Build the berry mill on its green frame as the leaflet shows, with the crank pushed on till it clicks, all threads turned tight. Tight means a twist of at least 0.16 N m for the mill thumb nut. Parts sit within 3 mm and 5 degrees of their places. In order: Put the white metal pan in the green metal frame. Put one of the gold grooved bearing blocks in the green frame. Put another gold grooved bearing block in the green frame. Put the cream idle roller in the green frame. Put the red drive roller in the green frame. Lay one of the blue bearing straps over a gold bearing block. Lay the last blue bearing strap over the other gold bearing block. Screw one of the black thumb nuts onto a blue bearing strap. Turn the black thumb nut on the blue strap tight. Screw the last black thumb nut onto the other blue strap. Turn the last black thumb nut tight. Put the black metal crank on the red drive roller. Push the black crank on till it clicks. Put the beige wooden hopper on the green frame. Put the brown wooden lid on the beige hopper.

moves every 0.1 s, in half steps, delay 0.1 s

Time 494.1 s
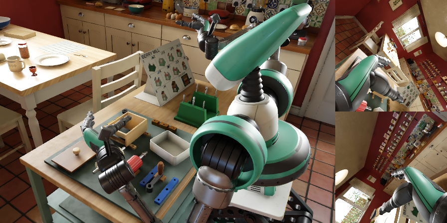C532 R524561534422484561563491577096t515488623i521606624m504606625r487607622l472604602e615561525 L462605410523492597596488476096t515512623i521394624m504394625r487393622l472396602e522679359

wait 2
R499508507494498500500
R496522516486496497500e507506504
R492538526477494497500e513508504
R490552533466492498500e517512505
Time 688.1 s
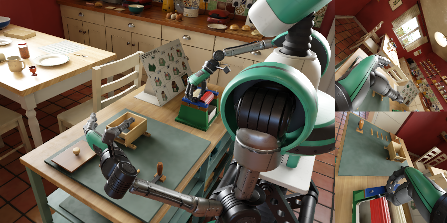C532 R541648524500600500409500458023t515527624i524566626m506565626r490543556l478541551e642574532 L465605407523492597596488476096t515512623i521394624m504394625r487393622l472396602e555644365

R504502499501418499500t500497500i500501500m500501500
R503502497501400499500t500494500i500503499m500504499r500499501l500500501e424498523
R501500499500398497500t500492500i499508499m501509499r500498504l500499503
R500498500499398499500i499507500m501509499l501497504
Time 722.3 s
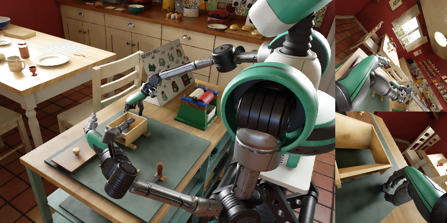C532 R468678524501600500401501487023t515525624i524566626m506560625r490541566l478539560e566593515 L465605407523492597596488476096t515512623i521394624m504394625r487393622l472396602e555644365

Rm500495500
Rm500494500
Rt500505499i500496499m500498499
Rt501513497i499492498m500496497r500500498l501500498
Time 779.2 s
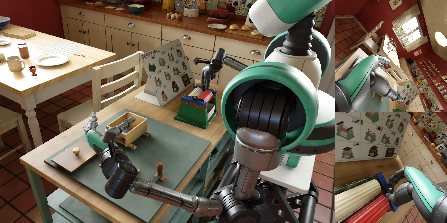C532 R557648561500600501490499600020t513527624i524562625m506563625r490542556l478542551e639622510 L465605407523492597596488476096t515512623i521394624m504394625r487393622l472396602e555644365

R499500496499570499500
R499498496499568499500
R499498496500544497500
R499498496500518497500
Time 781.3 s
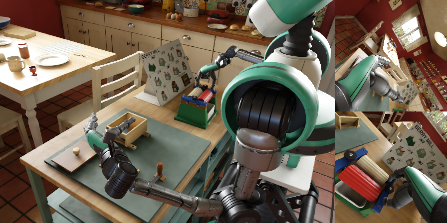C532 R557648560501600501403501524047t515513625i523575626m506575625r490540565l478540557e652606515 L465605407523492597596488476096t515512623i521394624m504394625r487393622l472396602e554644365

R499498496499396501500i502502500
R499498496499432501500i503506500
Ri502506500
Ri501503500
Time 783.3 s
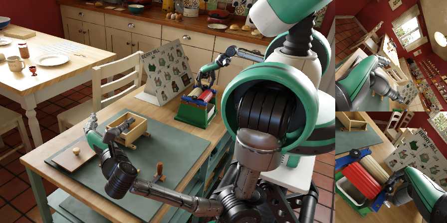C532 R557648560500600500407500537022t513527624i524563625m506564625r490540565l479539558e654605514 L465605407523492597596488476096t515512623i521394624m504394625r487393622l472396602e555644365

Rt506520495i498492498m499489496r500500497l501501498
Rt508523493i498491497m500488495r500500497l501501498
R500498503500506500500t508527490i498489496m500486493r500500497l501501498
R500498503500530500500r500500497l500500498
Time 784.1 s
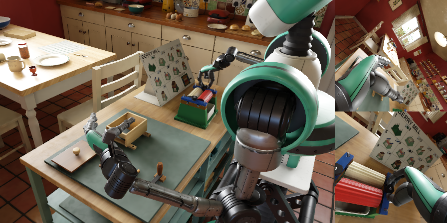C532 R557648560500600500426500568020t509528623i524562625m507565625r490540559l479540553e653609512 L465605407523492597596488476096t515512623i521394624m504394625r487393622l472396602e555644365

R501498504501520499500r499501499
Rt516527490r499501499
Ri497488496m499487494
R499498499500506500500
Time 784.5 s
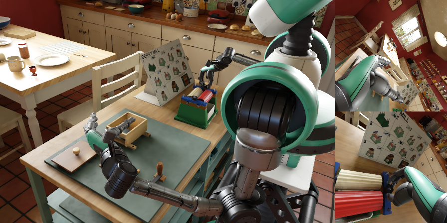C532 R557648561500600501442499581020t511527624i524562625m507562625r490542557l479541551e651611513 L465605407523492597596488476096t515512623i521394624m504394625r487393622l472396602e555644365

R497500497500530500500t514528490r500501499l500501500
R497500497500556500500
R497500497500570500500
R499500499500570500500
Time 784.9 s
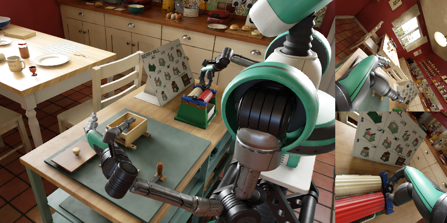C532 R557648560500600501458499591021t514527624i524562625m506563625r490542556l478542551e648613513 L465605407523492597596488476096t515512623i521394624m504394625r487393622l472396602e555644365

R500498500500546500500
R504500501499520499500t504524491i498490496m499483493
Rt492516493i499493497m499486494
Rt491509497i499492498m499485495
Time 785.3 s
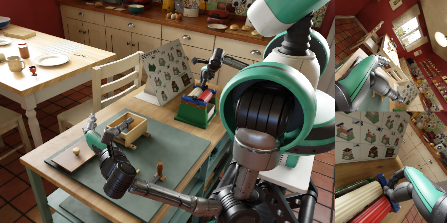C532 R555648561500600501491499600000t528547618i523556623m506562624r490543556l478542551e639617514 L464605407523492597596488476096t515512623i521394624m504394625r487393622l472396602e554644365

Rt494507498
R510498493t492499501i499499499m500492497r500499502l500499501
R510500493t490483505i500510501m501505499r500499503l501498505
Rt488472506i501518501m501513499r500498508
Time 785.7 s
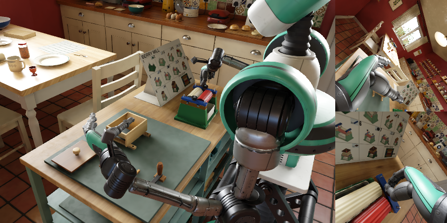C532 R555648561500600501491499600000t528547618i523556624m506562626r490542556l478542551e639617514 L465605407523492597596488476096t515512623i521394624m504394625r487393622l472396602e555644365

Rt487469506i501517502m500514500r500499505l500499504
Rt485467505
Rt484473501m500503500r500500502l500500502
Rt495494500r500500502
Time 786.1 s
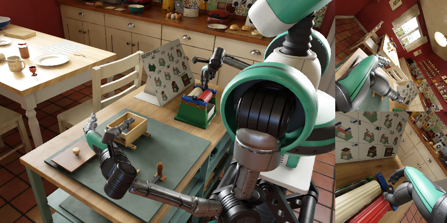C532 R557648560500600501491499600040t517520624i524575626m506575625r490541563l478540556e640617514 L465605407523492597596488476096t515512623i521394624m504394625r487393622l472396602e555644365

Rr500500502
Rt501503501r500500502l500500501
Rt502503501
R501502499t502503501
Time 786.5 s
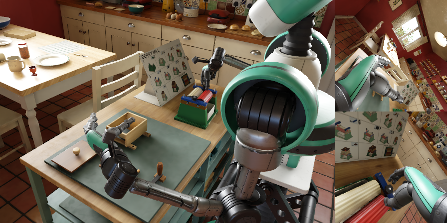C532 R557647560500600500491500600046t512514624i524575626m507575625r490540565l478540558e640617514 L465605407523492597596488476096t515512623i521394624m504394625r487393622l472396602e555644365

R500496500t503503501l501499501
R500480500t502503500
R500458500
R506436497
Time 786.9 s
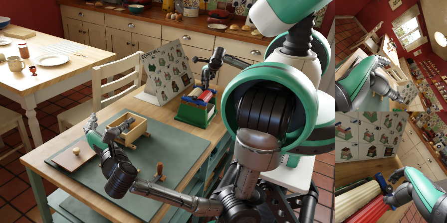C532 R557646560500600500491500600043t515517625i524575626m507575625r490540566l479539559e640617514 L465605407523492597596488476096t515512623i521394624m504394625r487393622l472396602e555644365

R511428494
R511440494e502482516
R508460494
R506480497
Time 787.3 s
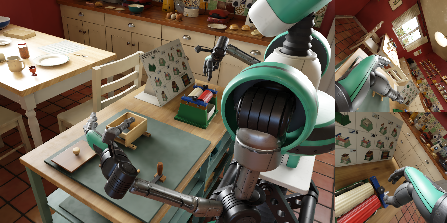C532 R559632560500600501491499600042t515518625i524575626m507575625r490540566l479539559e639613518 L465605407523492597596488476096t515512623i521394624m504394625r487393622l472396602e555644365

hold
R500500500
hold
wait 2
B499502500
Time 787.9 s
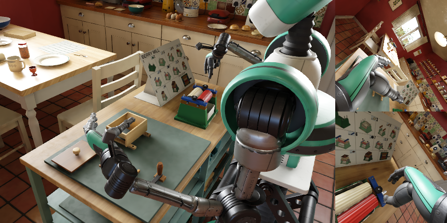C532 R559631559501600500491500600042t515518625i524575626m507575625r490540566l479539559e639613518 L465605407523492597596488476096t515512623i521394624m504394625r487393622l472396602e554644365

B497508500
B494517500
B491526501
B488534501
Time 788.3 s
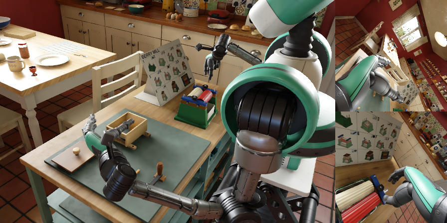C532 R558631556500600500491500600042t515518625i524575626m507575625r490540566l479539559e639613515 L464605403523492597596488476096t515512623i521394624m504394625r487393622l472396602e554644362

B486541501
B484545501
B483547501
B483547501
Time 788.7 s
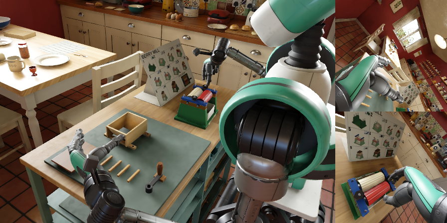C532 R554631537501600500490500600042t515518625i524575626m507575625r490540566l479539559e635613498 L460605384522492597597488477096t515512623i521394624m504394625r487393622l472396602e550644345

B484546500
B485543501
B487538501
B489531501
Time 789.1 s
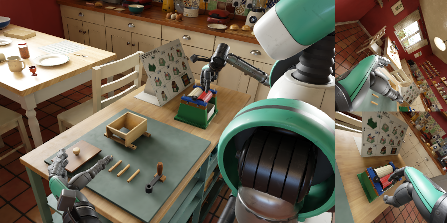C532 R549630515501600501490499599042t515518625i524575626m507575625r490540566l479539559e629613474 L456605362522491597597488477096t515512623i521394624m504394625r487393622l472396602e545644321

B492522500
B495513500
hold
hold
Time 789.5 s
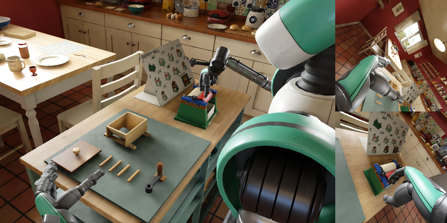C532 R547630508501600501490499599042t515518625i524575626m507575625r490540566l479539559e628613468 L454605355522491597597488477096t515512623i521394624m504394625r487393622l472396602e544644314

hold
hold
hold
R496500487500496500500
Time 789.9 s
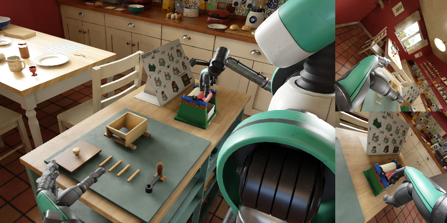C532 R548631509501600500490500599042t515518625i524575626m507575625r490540566l479539559e628613468 L455605356522492597597488477096t515512623i521394624m504394625r487393622l472396602e544644314

R488508477500490500500
R476518459500482500500
R465524441500474500500
R457530421500468500500
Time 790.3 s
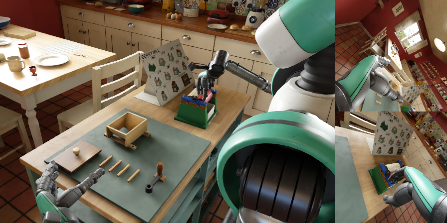C532 R544633502501600500481500598042t515518625i524575626m507575625r490540566l479539559e628614467 L455605356522492597597488477096t515512623i521394624m504394625r487393622l472396602e544644314

R451532413500466500500
R449534409499466501500
R450534411499466501500
R450536411499468501500e477516495
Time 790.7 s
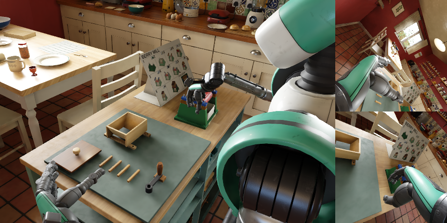C532 R534640484500600501458500591042t515518625i524575626m507575625r490540566l479539559e626617465 L455605355522492597597488477096t515512623i521394624m504394625r487393622l472396602e544644314

R451534410497470500500
R449532409497470500500
R448526407500470500500
R448518407500472500500
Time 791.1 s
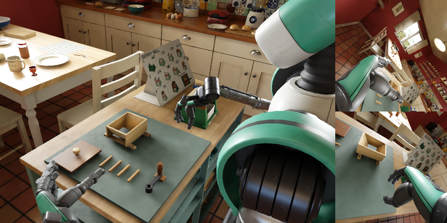C532 R524647465501600500439501579042t515518625i524575626m507575625r490540566l479539559e620622463 L455605356522492597597488477096t515512623i521394624m504394625r487393622l472396602e544644314

R447508406499474501500
R448504404499476501500
R448500404499478501500
R448500404500480500500
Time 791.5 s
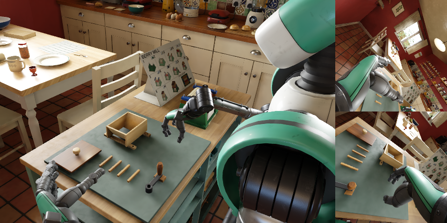C532 R513649446500600500425500566042t515518625i524575626m507575625r490540566l479539559e608629459 L455605356522492597597488477096t515512623i521394624m504394625r487393622l472396602e544644314

R448502407500482500500e430518468
R452510414497484500500e440514470
R458522423497486500500
R462544430499490501500
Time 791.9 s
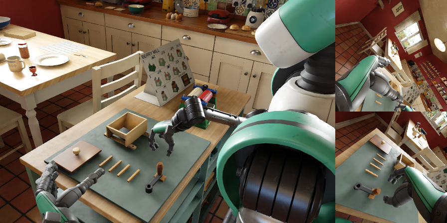C532 R502650427501600499418501557042t515518625i524575626m507575625r490540566l479539559e594633452 L455605356522492597597488477096t515512623i521394624m504394625r487393622l472396602e544644314

R465560435501492501500
R470570445
R475568456499498501500
R484552470499498501500
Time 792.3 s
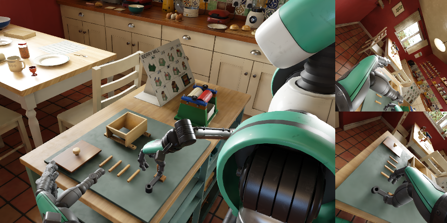C532 R495663414501600500415500553042t515518625i524575626m507575625r490540566l479539559e588636444 L455605356522492597597488477096t515512623i521394624m504394625r487393622l472396602e544644314

R491532483
R497514492
hold
R500500500
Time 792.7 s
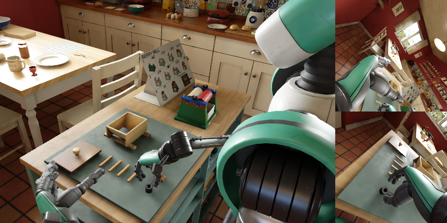C532 R493669411500600500415500552042t515518625i524575626m507575625r490540566l479539559e587637441 L455605356522492597597488477096t515512623i521394624m504394625r487393622l472396602e544644314

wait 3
R500508503
R499518504
R500530506
R501536504e509500506
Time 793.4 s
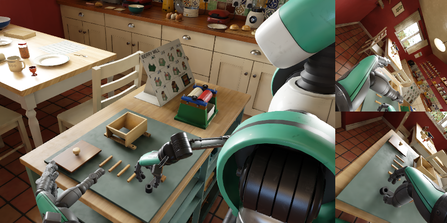C532 R493671411500600500415500552042t515518625i524575626m507575625r490540566l479539559e588637441 L455605356522492597597488477096t515512623i521394624m504394625r487393622l472396602e544644314

R501532501497500500500
R500524500
R500512500500500500500
R500504500
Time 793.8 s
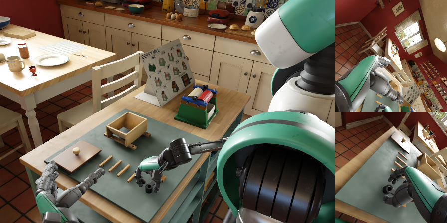C532 R493677412500600498415501552042t515518625i524575626m507575625r490540566l479539559e589638441 L455605356522492597597488477096t515512623i521394624m504394625r487393622l472396602e544644314

hold
hold
Rt500505500i500494500m500496501
hold
Rt500505500i500494500m500496501
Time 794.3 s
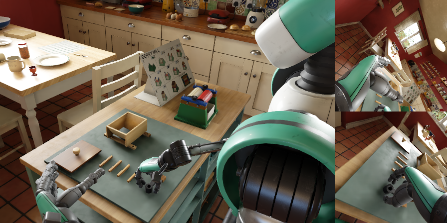C532 R493678412500600499415501552037t515521625i524573626m507574625r490540566l479539559e589638441 L455605356522492597597488477096t515512623i521394624m504394625r487393622l472396602e544644314

Rt500505500i500494500m500494500
Rt500505500i500494500m500494500
Rt500505500i500494500m500494500
Rt500505500i500494500m500494500
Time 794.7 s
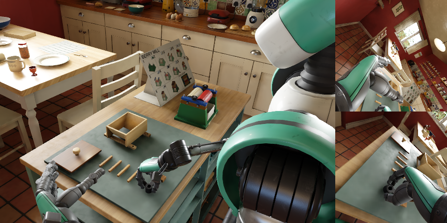C532 R493678412500600499415501552025t515526625i524565626m506567626r490540566l479539559e589638441 L455605356522492597597488477096t515512623i521394624m504394625r487393622l472396602e544644314

Rt500501500i500498500m500494500
Ri500499499m500494499
Rm500494499
Rt501514497i499492498m500495498r500500499
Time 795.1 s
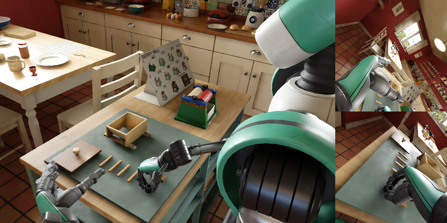C532 R493678412500600499415501552021t515526625i524563626m507561626r490540566l479539559e589638441 L455605356522492597597488477096t515512623i521394624m504394625r487393622l472396602e544644314

Rt502524493i498488497m499493496r500500497l500500497
R500494500t502526492i498487497m499492496l501500497
R500484500t502524492i498487496r500500497
R500466500i498485495m500491496r500500497l501501498
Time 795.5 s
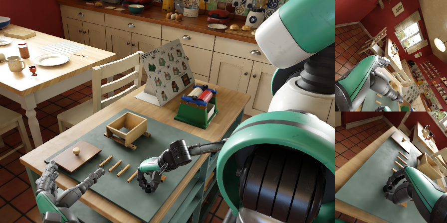C532 R493677412500600499415501552017t515529625i524563626m506560625r490540563l479539557e589638441 L455605356522492597597488477096t515512623i521394624m504394625r487393622l472396602e544644314

R499446499t503523492m500490495l500500498
R499442499t503525491i497484494m499489494r500500497l500500498
R500456500t504528489i496483494m499488494r500500497l500500498
R500474500t504531487i496482493m499487493l500501498
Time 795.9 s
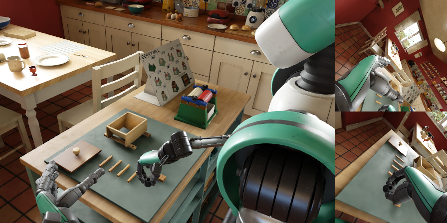C532 R493668412500600499415500552016t514530625i525562626m506560625r490540561l479539555e587637441 L455605356522492597597488477096t515512623i521394624m504394625r487393622l472396602e544644314

Rr500501497l500501498
R500496500t505530488
Rm499487494l500501499
hold
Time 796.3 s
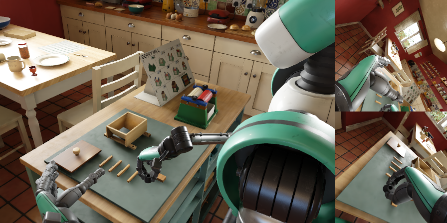C532 R493665412500600499415501552016t514530624i524562626m506560625r490541557l479540552e586637441 L455605356522492597597488477096t515512623i521394624m504394625r487393622l472396602e544644314

Rr499501499l500501499
Li501500500r500508501l500501501
Li502500500m501500500r500538496l502520507
Rr500502499 Lm502500500r502563471l505552498
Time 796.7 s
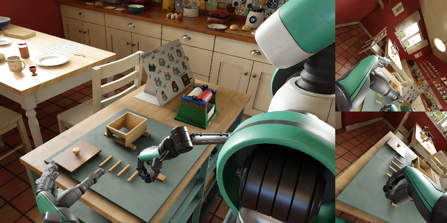C532 R493665412500600499415501552016t515530624i524562626m506559625r490542556l478542551e586637441 L455605356522492597597488477096t515512623i521394624m504394625r487395622l472396602e544644314

Li502500500r502554450l507563471
Lr502527451l505542452
Lr501505472
Ll500500482
